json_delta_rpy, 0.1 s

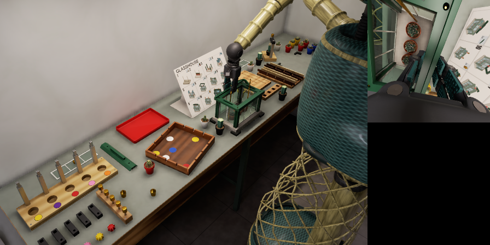R 619 2 171, 1 0 -100, 100 4 1, 29. Base. Camera -307 1243 1134, 57 -54 -62, -69 -72 0

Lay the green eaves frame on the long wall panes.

{"arm": {"grip": 0.41}}
